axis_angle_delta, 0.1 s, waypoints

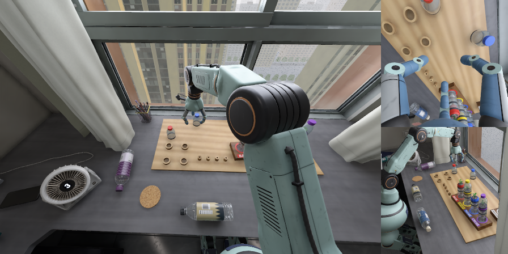R 555 204 201, 2 0 -100, 58 -81 1, 72, tips 0 -44 147, 38 22 147, -38 22 147. Base. Camera 55 212 691, 67 1 -74, 2 -100 0

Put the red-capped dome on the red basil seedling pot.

position: 1.4 7.3 -2.2; rotation: -0.53 0.83 0.16 0.9; gripper: 7.2; thumb: 0.0 0.0 0.0; index: 0.1 0.0 0.0; middle: -0.1 0.0 0.0
base: 0.0 0.1 0.0
